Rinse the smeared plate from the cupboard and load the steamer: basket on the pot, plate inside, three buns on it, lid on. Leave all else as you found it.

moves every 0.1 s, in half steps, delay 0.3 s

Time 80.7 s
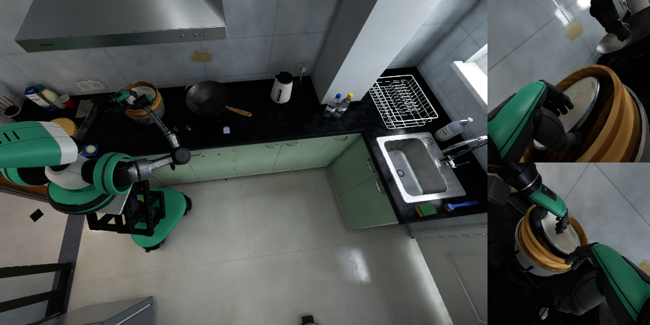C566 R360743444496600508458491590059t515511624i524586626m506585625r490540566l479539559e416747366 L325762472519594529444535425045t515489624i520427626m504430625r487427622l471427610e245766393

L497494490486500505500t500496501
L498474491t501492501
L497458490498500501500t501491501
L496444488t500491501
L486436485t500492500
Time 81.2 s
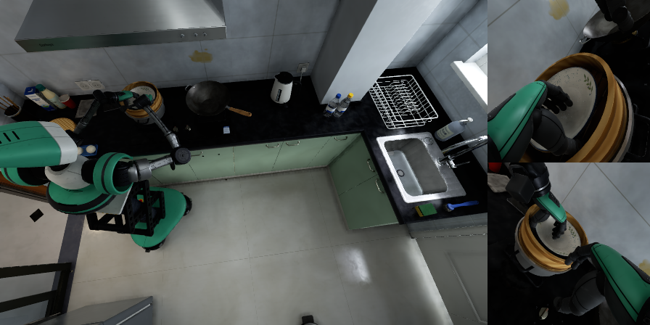C566 R360743444496600508458491590061t515509624i524585626m506585625r490540566l479539560e416747366 L325765470511599509442514420057t514495623i520423626m504423626r487422622l473421609e246759399

L472432483500498500500t500496500
R475504493499496498500 L444448482503494500500t500499500
R440514483499490498500 L416472478504488499500
R411522474499486498500 L399490475504484499500
R399524471499482498500 L394494474504482499500
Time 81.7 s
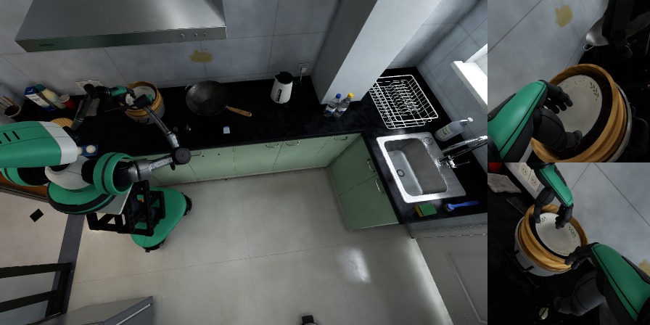C566 R360743444496600508458491590061t515509624i524585626m506585625r490540566l479539560e416747366 L322751467510599509443513419046t515484624i520423626m504423626r487422622l473420609e246754402

R395526469497480500500 L395494473506482498500
R396528468497482500500 L397494475507482500500
R396528468499482498500 L397496475506484501500
R395526469499480498500 L397500475503486500500
R393528470497480500500 L397504475503488500500
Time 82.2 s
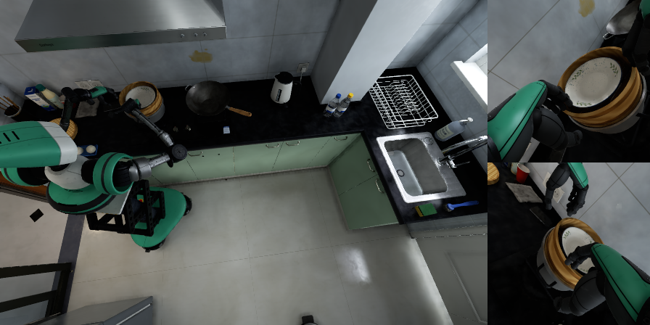C566 R337748438496600506446493584061t515509624i524585626m506585625r490540566l479539560e408751373 L296746461510598516455519413046t515484625i520423626m504423626r487422622l473420609e228759395

R396532470497482500500 L397506475503488500500
R397536472498484501500 L397510475500490500500
R397538472500486500500 L397514475500494500500
R398542474500488500500 L399518475498496501500
R399544475500488500500 L400522477
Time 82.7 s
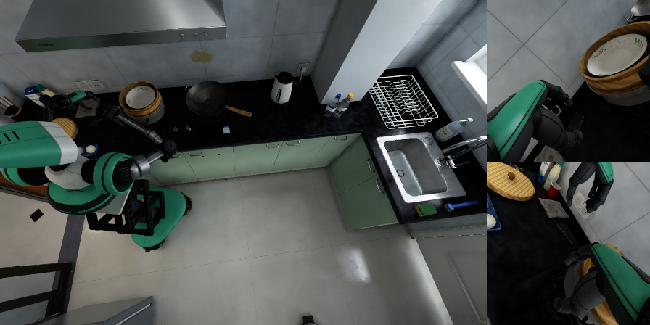C566 R309757429498600503432496573061t515509624i524585626m506585625r490540566l479539560e393755382 L268746454508597522467523409046t515484625i520423626m504423626r487422622l473420609e210762380

R403550477500490500500 L400524477
R404554479501490502500 L399526475497500502500
R404556479500492503500 L399524475e501518444
R404556479500492503500 L400524477497500502500e507518452
R404554479501492502500e436502501 L400526477497498502500e507514460
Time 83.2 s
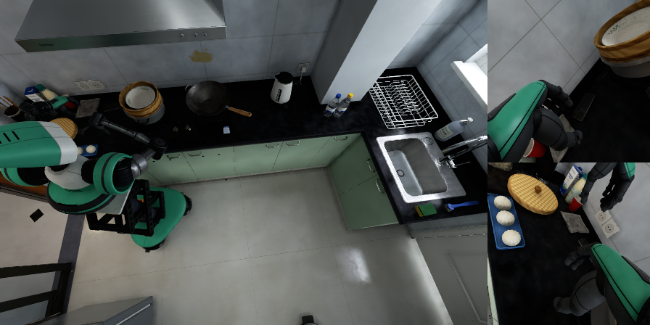C566 R282769423498600502424497565061t515509624i524585626m506585625r490540566l479539560e375759386 L241751447507597521470523407046t515484625i520423626m504423626r487422622l473420609e199764359

R404554479501492502500e441480514 L400526477497498502500
R404556479500492500500e443462525 L400526477496500501500
R406556480500492500500e439452525 L400524477
R419556485501494502500e443458517 L409522478497500502500
R441556491e454480502 L426518480
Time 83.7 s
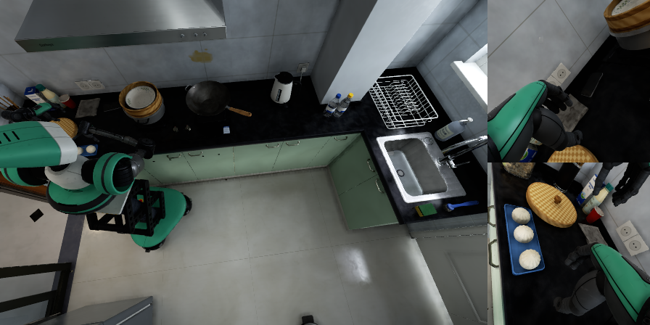C566 R255784417498600502419497558061t515509624i524585626m506585625r490540566l479539560e357760387 L214758441506598519470520407046t515484625i520423626m504423626r487422622l473420609e201769345

R468542497500500503500 L453512487
R489518498 L482504496
hold
L503498500
R501500502
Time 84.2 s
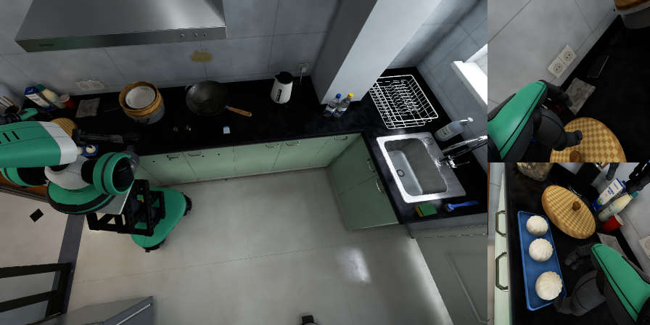C566 R237798413498600502416497554061t515509624i524585626m506585625r490540566l479539560e344752390 L192764435506598517469518407046t515484625i520423626m504423626r487422622l473420609e200769341

hold
hold
Lt500503500i501495500m500498500r500502499
Lt500512501i502486501m501490501r501516493l501508500
Lt500522500i502477500m502480501r501530477l504525491
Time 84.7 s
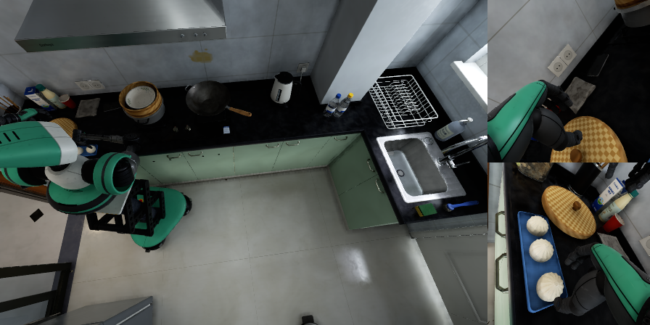C566 R236798413497600502416496555061t515509624i524585626m506585625r490540566l479539560e344753390 L192764435505598517469518406046t515484625i520423626m504423626r487422622l473420609e200769341

Lt500524498i502478498m502476500r502534455l506538471
Lm502482498r502519457l504529457
Lr501506474l502513464
Ll501502481
Lm500499500r500500498l501500496
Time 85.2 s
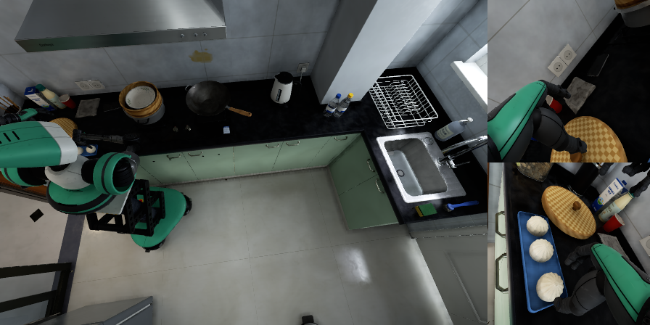C566 R236798413497600502416496555061t515509624i524585626m506585625r490540566l479539560e344753390 L192764435505598517469518406088t515505625i523400626m505403627r489454596l476448598e200769341

Lr500500498l501500498
Lr500500498l500500498
Lr500500498l500500498
Lr500500498
hold
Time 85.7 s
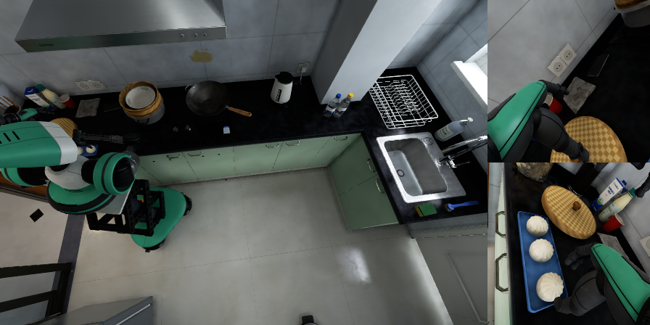C566 R236798413497600502416496555061t515509624i524585626m506585625r490540566l479539560e344753390 L192764435505598517469518406096t515512623i523395624m506394625r490460569l479461562e200769341

hold
hold
hold
hold
hold
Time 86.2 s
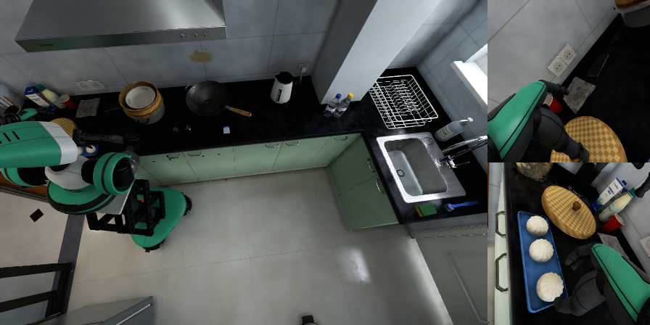C566 R236798413497600502416496555061t515509624i524585626m506585625r490540566l479539560e344753390 L192764435505598517469518406096t515512623i523395624m506394625r490460567l479461560e200769341

hold
hold
hold
hold
hold
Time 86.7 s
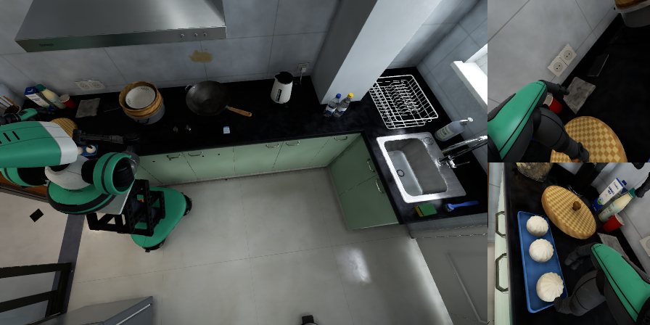C566 R236798413497600502416496555061t515509624i524585626m506585625r490540566l479539560e344753390 L192764435505598517469518406096t515512623i523395624m506394625r490460567l479461560e200769341

hold
hold
hold
hold
R500512490 Lt500492501i500506501m500504500
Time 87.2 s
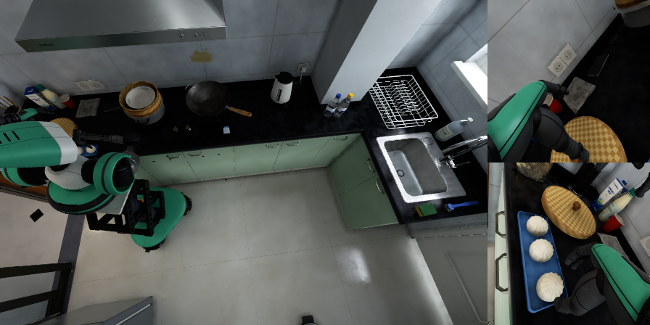C566 R236798413497600502416496555061t515509624i524585626m506585625r490540566l479539560e344753390 L192764435505598517469518406096t515512623i523395624m506394625r490460567l479461560e200769341

R500526480 Lt500487501i500512501m500510500
R500534483 Lt500485501i500514501m500513500
R500538493 Lt500487500i500511500m500513500
R502538499 Lt500494500i500504500m500512500
R502534499 Lt500496500i500504500m500505500
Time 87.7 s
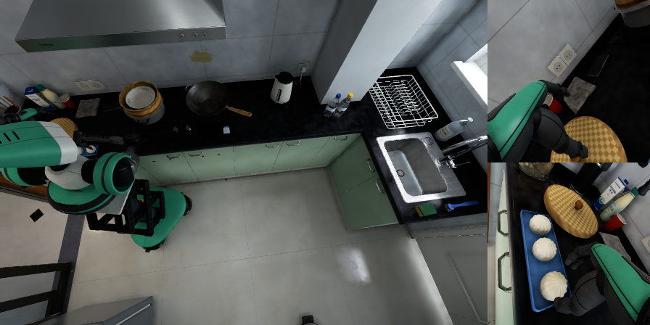C566 R236801411497600502416497555061t515509624i524585626m506585625r490540566l479539560e344754389 L192764435505598517469518406089t515504624i523402626m506399625r490460567l479461560e200769341

R503522500 Lt500497500i501500500m500500501
R504522502 Lt500492500i500502500m500501500r500499499l500499499
Rt503500501 Lt500499500i500501500m500502500
Lt500497500
Rt504500501 Lt500503500i500502500
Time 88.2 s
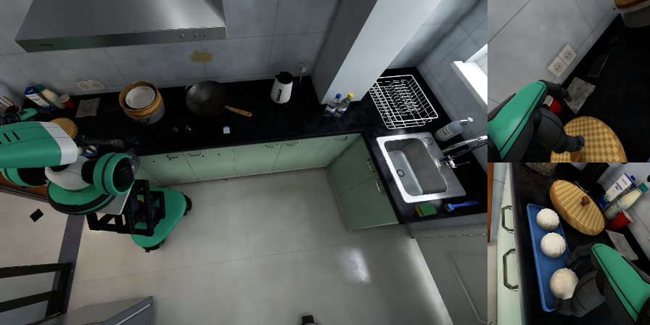C566 R236807410497600502416497554061t513509624i524585626m506585625r490540566l479539560e343756387 L192764435505598517469518406064t515492624i523413626m506413625r490460567l479461560e200769341

Lm500501500l500501501
Rt505501501 L498500504
hold
L498502504
Rt505501500
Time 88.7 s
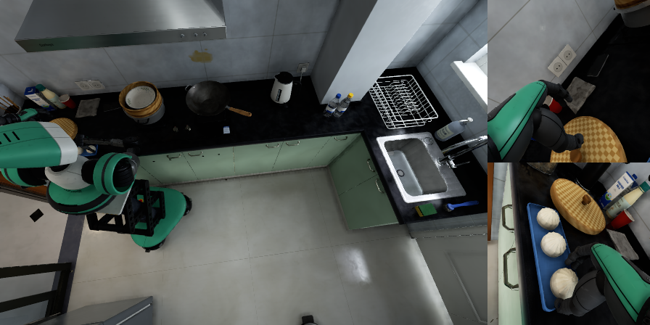C566 R236807410498600501416498554062t513508624i524585626m506585625r490540566l479539560e342756387 L192764435505598517469518406060t515490624i523415626m506415625r490459566l478461559e200769341

Rt506501500
hold
Rt504503501i497492500m498491500
Rt506513501
hold
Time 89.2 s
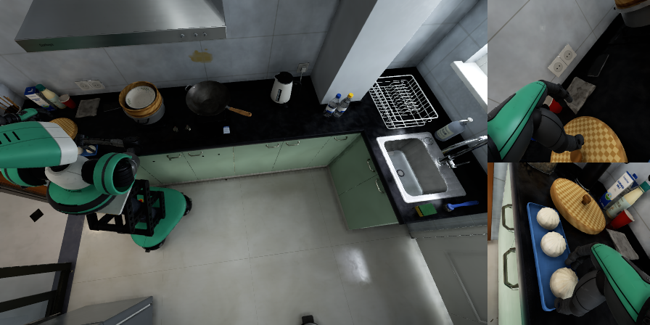C566 R236807410499600501416498554061t514509624i524585626m506585625r490540566l479539560e342756387 L192764435505598517469518406061t515491624i523415626m506415625r490459566l478461560e200769341

hold
Ri500499500
hold
hold
hold
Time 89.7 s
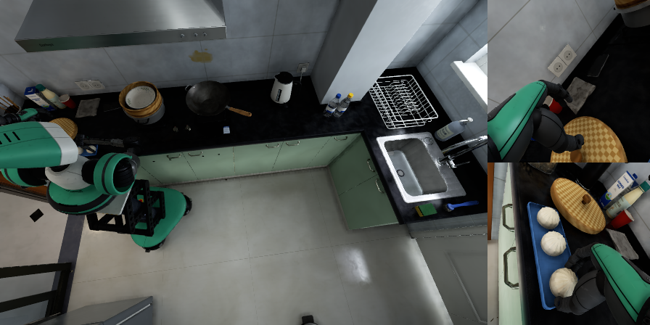C566 R237807410499600501416498554051t514511625i521577626m504577625r490540566l479539560e342756387 L192764435505598517469518406061t515491624i523415626m506415625r490459566l478461560e200769341

hold
hold
R501488504
R505452506e515484514
R516424518e525472524
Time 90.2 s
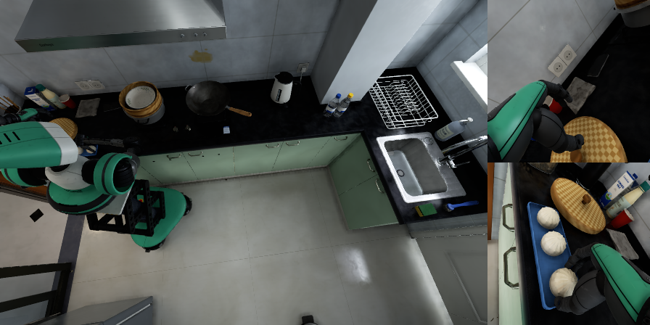C566 R237807410499600501416498554051t514511625i521577626m504577625r490540566l479539560e342756387 L192764435505598517469518406061t515491624i523415626m506415625r490459566l478461560e200769341

R534418529502504503500e537458533
R554424542501506502500e551446539
R567430553498508501500e563432541
R570436557497508500500e565440531
R571438559499508498500e560458517
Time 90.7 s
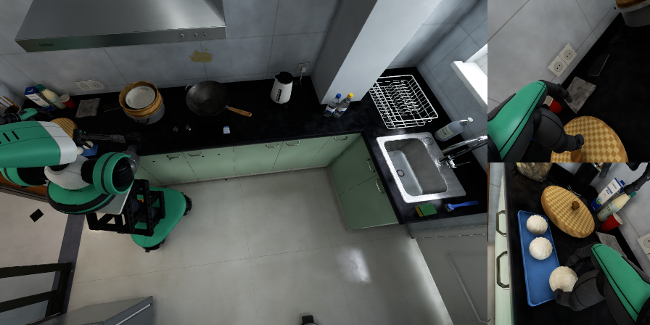C566 R240794414497600503417496555042t520520625i521577626m504577625r490540566l479539560e347751392 L192764436505598517469518406061t515491624i523415626m506415625r490459566l478461560e200769341

R572438556500508500500e557470510
R572438556500508500500e555470507
R570440557499506498500
R571438559499508498500
R571438559500508500500
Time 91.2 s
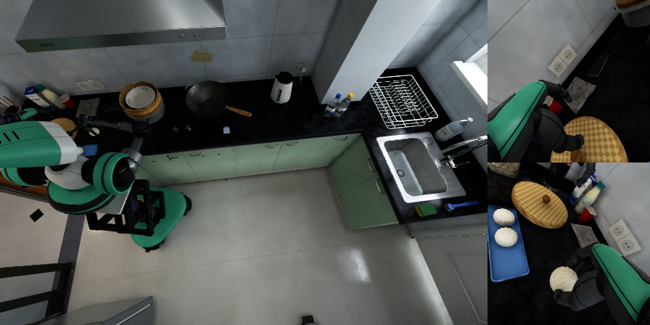C566 R259777428497600503421496562041t520520625i521577626m504577625r490540566l479539560e364737399 L192764436505598517469518406061t515491624i523415626m506415625r490459566l478461560e200768341

R570438557500508500500 L500504497498502501500
R571440559500508500500 L503522478497510502500
R574444560500508500500 L508542457495518504500
R577450560500508500500 L511558444494526505500
R578458562499508498500 L512564439491530504500
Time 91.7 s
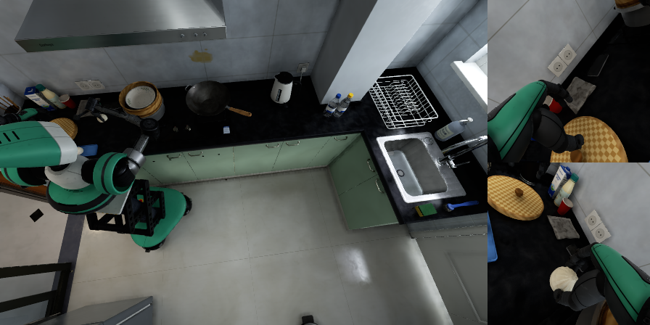C566 R278760444497600503426496567041t520520625i521577626m504577625r490540566l479539560e377730399 L192764436505598516469517407061t515491624i523415626m506415625r490459566l478461560e200768341

R582472566500506497500 L509568436491530504500
R584484570502506499500 L511568437491530504500
R584494570500506500500 L512570439491530504500
R585500571500506500500 L510568443492528506500
R584504570500506500500 L507564462494518505500
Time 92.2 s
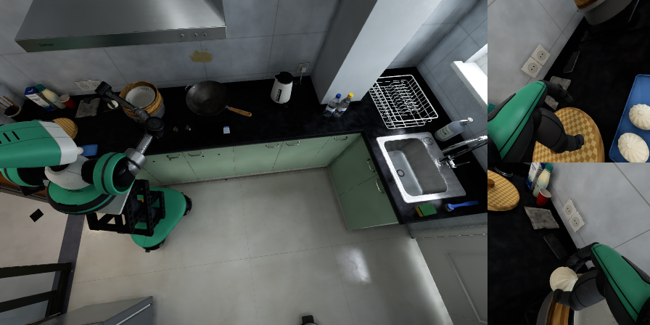C566 R299748461498600502431497572041t520520625i521577626m504577625r490540566l479539560e385725397 L194780421504599509448510415061t515491624i524415626m506415625r490459566l478461560e205772330

R586506568500506500500 L502556486
R585506571502506499500 L500534497
R581508569502506499500
R564516552
R542524533502502499500
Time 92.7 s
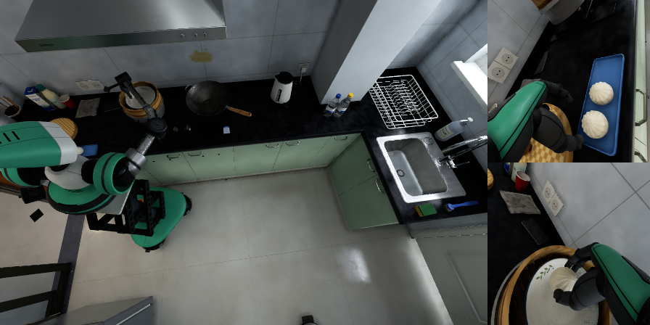C566 R322747479497600502434497575041t520521625i521577626m504577625r490540566l479539560e388724396 L197797409502600503432503427061t515491624i524415626m506415625r490459566l478461560e210774321

R519518516
hold
R500500500
hold
hold
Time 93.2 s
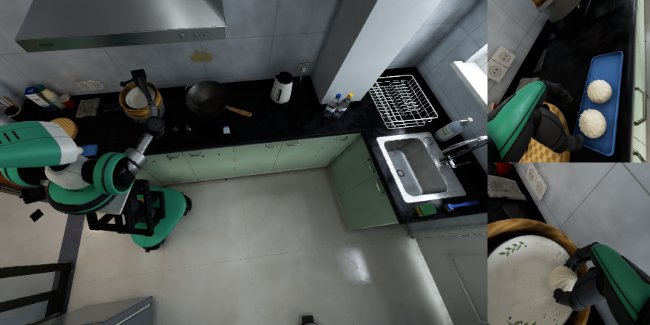C566 R336752492498600503437497577041t520521625i521577626m504577625r490540566l479539560e385723397 L197798409502600503432503427061t515491624i524415626m506415625r490459566l478461560e211774321

hold
hold
hold
hold
R497518500 L508504487500514500500
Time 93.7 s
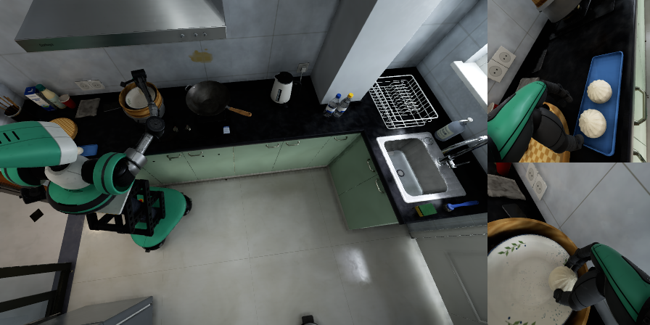C566 R336752492498600503437497577041t520521625i521577626m504577625r490540566l479539560e385724397 L197798409502600503432503427061t515491624i524415626m506415625r490459566l478461560e211774321

R497536500 L514510475500524500500
R497546500 L513526478500520500500
R500544500 L508542487500512500500
R500544500 L504550495
R500538500 L502550499
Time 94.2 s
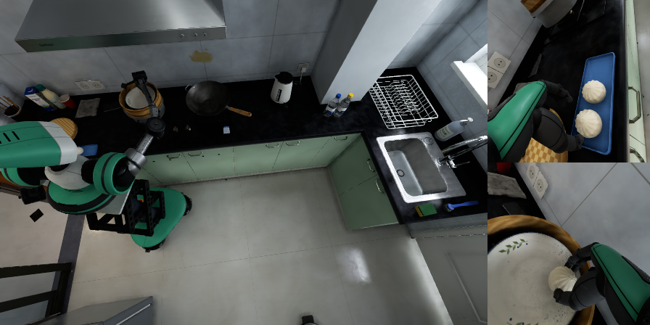C566 R336756492498600503437497577041t520521625i521577626m504577625r490540566l479539560e385725397 L198799406502600503426503433061t515491624i524415626m506415625r490459566l478461560e210773319

R500524500 L500532500
hold
hold
hold
hold
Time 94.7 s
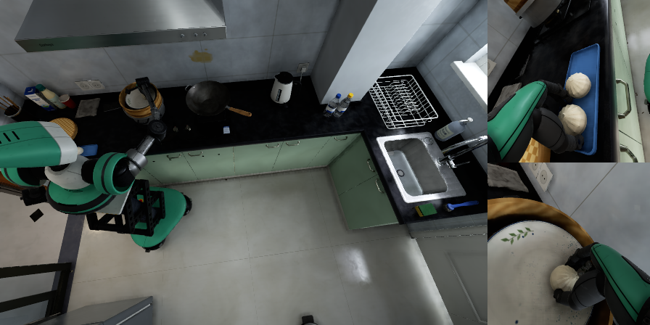C566 R336766492498600503437496577041t520521625i521577626m504576625r490540566l479539560e385730396 L199811404502600502422503437061t515491624i524415626m506415625r490459566l478461560e213775318

hold
Lt500497500i498502500m498502500
Lt501492500i497509500m498508500
Li498508500m498508500
hold
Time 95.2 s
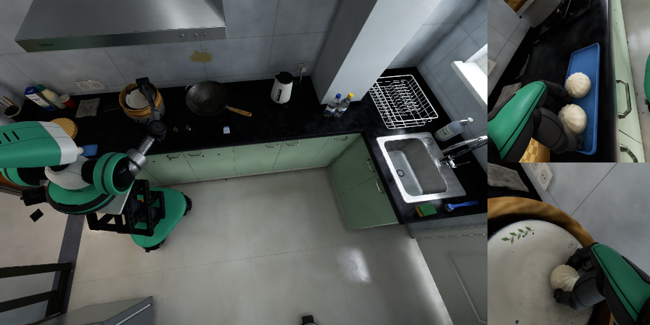C566 R336766492498600503437497577041t520521625i521577626m504576625r490540566l479539560e385730396 L199811404502600502422503437061t515491624i524415626m506415625r490459566l478461560e213775318

hold
hold
hold
hold
hold
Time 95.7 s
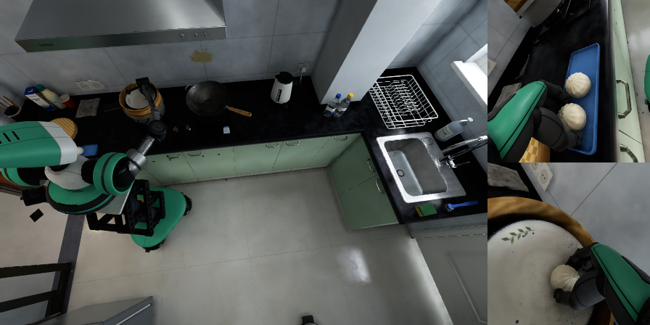C566 R336766492498600503437497577041t520521625i521577626m504576625r490540566l479539560e385730396 L199811404502600502422503437046t516484624i521423626m504423625r490459566l478461560e213775318

hold
hold
hold
Rt494491499i504504499m502504500 L500468500
R500498500t493486499i504508499m503509500 L504434502
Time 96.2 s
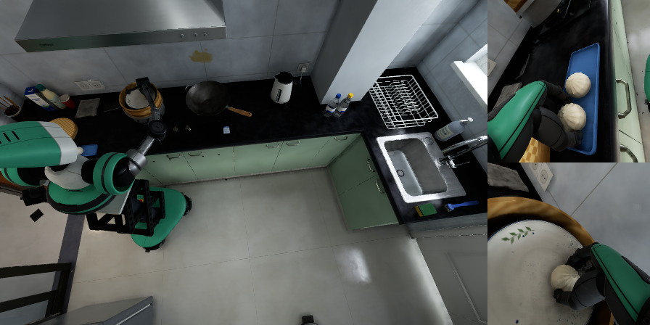C566 R336766492498600503437497577041t520521625i521577626m504576625r490540566l479539560e385730396 L199811404502600502422503437046t516484624i521423626m504423625r490459566l478461560e213775318

R502494499t493486499i503508500 L521422512500498500500
R502484499t499495500i500503500m500504500 L540426523
R500456500t501501500m499500500e504474502 L562436536499494498500
R500428497i499499500 L576448546499492498500
R512418479501504502500t501502500 L581454549500492500500
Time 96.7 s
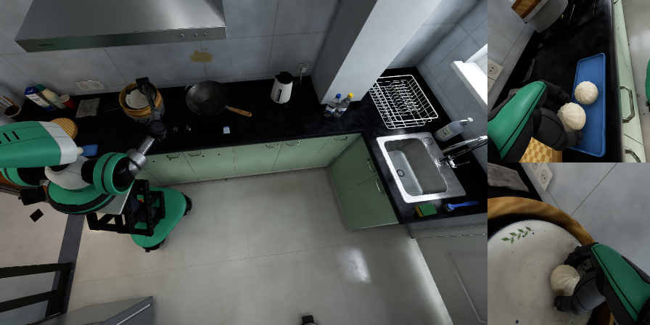C566 R336766492498600503437497577060t513509624i525584625m507584625r490540566l479539560e386730396 L201800406502600503423503436046t516484624i521423626m504423625r490459566l478461560e211773319

R525426457 L581454549500492500500
R541450432501506502500 L583452548502492499500e492504556
R550476413501508502500 L584452550502492499500e492502563
R554490405501510502500 L584454550502492499500e490496570
R552490406500508503500 L583454551502492499500e489490576
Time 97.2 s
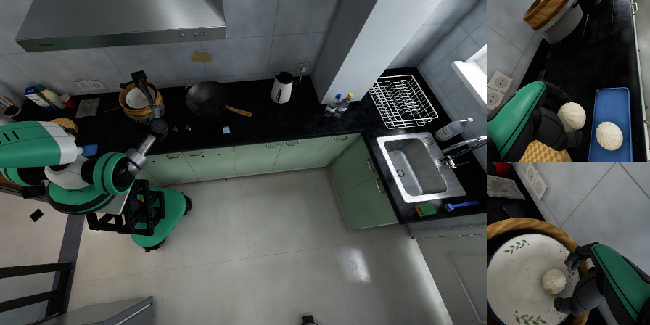C566 R338749487498600504438496578059t515510624i524584625m506584625r490540566l479539560e392724395 L220785418502600502427503432046t516484624i521423626m504423625r490459566l478461560e207774329

R552490406500508503500 L580454550500492497500e494488582
R552490406500508500500 L580454550500492497500e500484587
R552490406500508500500 L581454549502492499500e508484591
R551490407500508503500 L583454551502492499500e518482594
R545490419500508503500 L583454551502492499500e529482596
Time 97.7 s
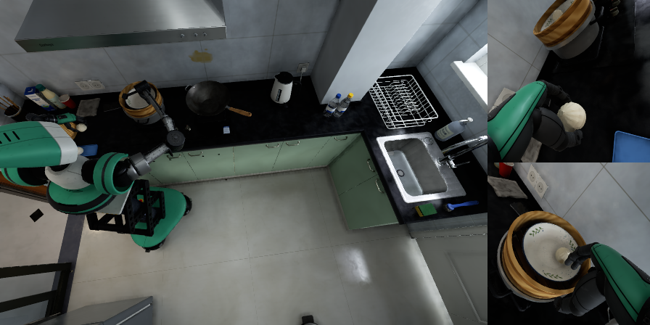C566 R352745464496600507445492583059t515510624i524584625m506584625r490540566l479539560e415727377 L242773431502600502432503426046t516484624i521423626m504423625r490459566l478461560e205772348

R535492437498506501500 L583454551502492499500e542480593
R521498464 L583454551502492499500
R506498488 L581454552502492499500
L582456554499492498500
L583458555499492498500
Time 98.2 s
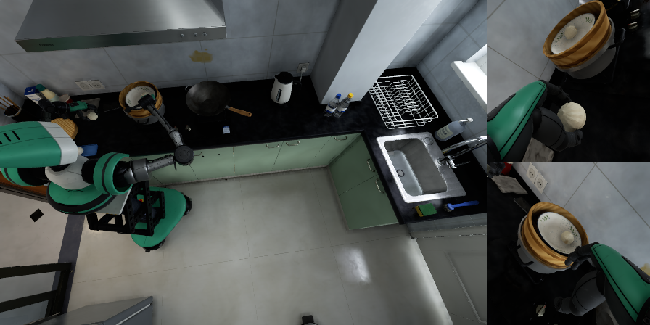C566 R364742442496600508451491587059t515510624i524584625m506584625r490540566l479539560e429724355 L264761445502600503438503421046t516484624i521423626m504423625r490459566l478461560e210767374

L585464557502490499500
L584474560502490499500
L582484564502490499500
L583494568502490499500
L581504572502490499500
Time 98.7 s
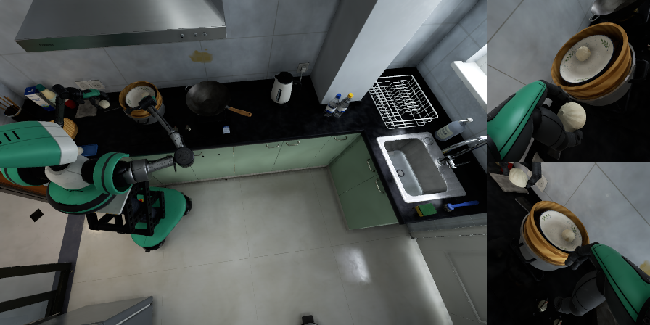C566 R365742440496600507451491587059t515510624i524584625m506584625r490540566l479539560e430723353 L287750460501600502445503417046t516484624i521423626m504423625r490459566l478461560e227758395

L581510572502492499500e564460529
L580514570502492499500e550442530
L576514568502490499500e549438526
L555522554503492498500e546462515
L536532535502496499500e534488502
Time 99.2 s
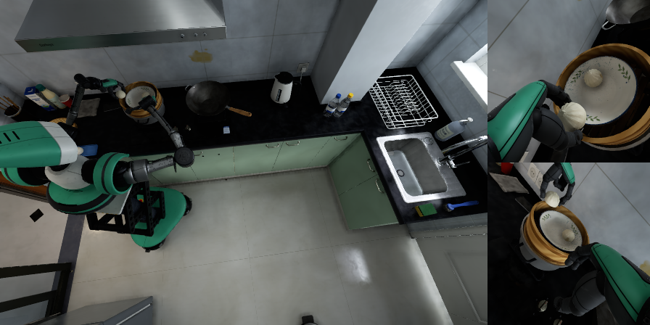C566 R365742440496600507451491587059t515510624i524584625m506584625r490540566l479539560e430723353 L309749478501600502453502412046t516484624i521423626m504423625r490459566l478461560e246747406

L518524517502498499500
hold
L500502500
hold
hold
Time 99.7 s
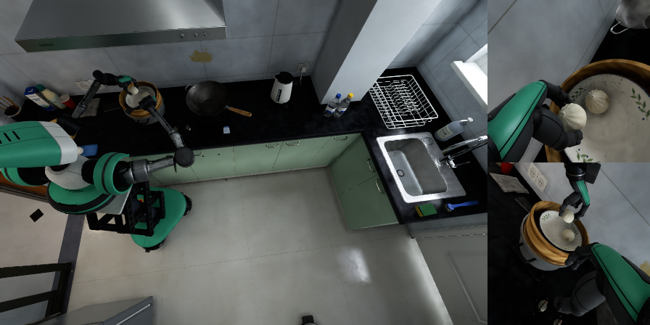C566 R365742440496600507451491587059t515510624i524584625m506584625r490540566l479539560e430723353 L322754490501600503458503409046t516484624i521423626m504423625r490459566l478461560e256738410

L498518497
L494538495
L495546496
L497544500
L500544500
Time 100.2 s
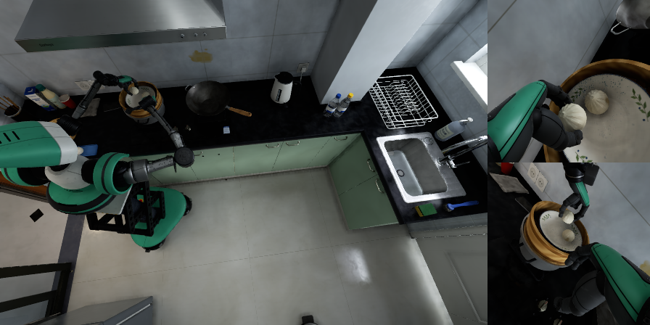C566 R365742440496600507451491587059t515510624i524584625m506584625r490540566l479539560e430723353 L322756490501600503458503409046t516484624i521423626m504423625r490459566l478461560e256739409

L500540500
L500524500
hold
hold
Lt500499500
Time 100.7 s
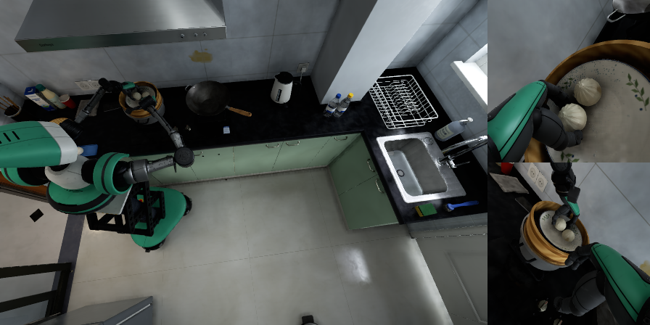C566 R365742440496600507451491587059t515510624i524584625m506584625r490540566l479539560e430723353 L321768489501600503458503410046t516484624i521423626m504423625r490459566l478461560e254745407

Lt500498500
hold
hold
Lt499499500i501500500m501500500
L500500500t499507500i503494500m503494500
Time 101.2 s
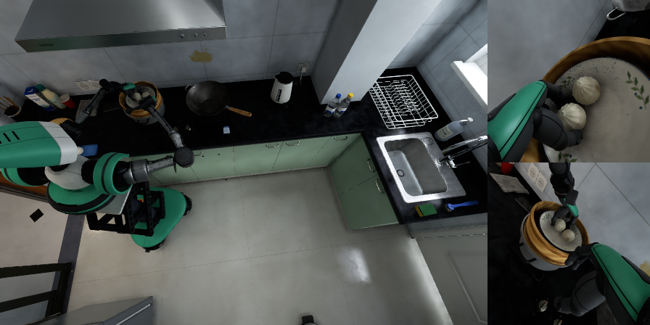C566 R365742440496600508451491587059t515510624i524584625m506584625r490540566l479539560e430723353 L321768489501600503458503410045t516483624i521423626m504423625r490459566l478461560e254745407

L500498500t498511500i502492500m502492500
L500494500t498512500
L500484500t499508500
L500454500t500501500
L496424495t501497500
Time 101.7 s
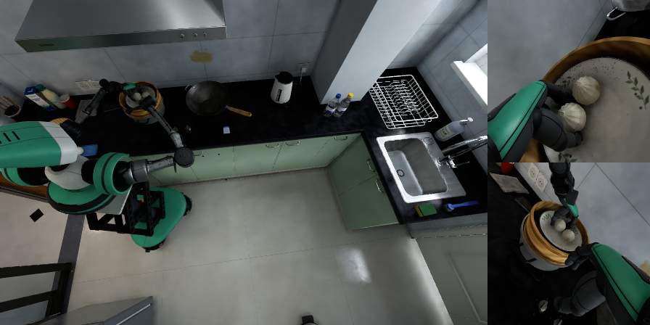C566 R365742440496600507451491587059t515510624i524584625m506584625r490540566l479539560e430723353 L321768489501600503458503409055t515488624i523418626m506418625r490459566l478461560e254745407

L480418477500502500500
L459430455500504500500
L438454437500506500500
L426476423499506498500e418532481
L420490420497508500500
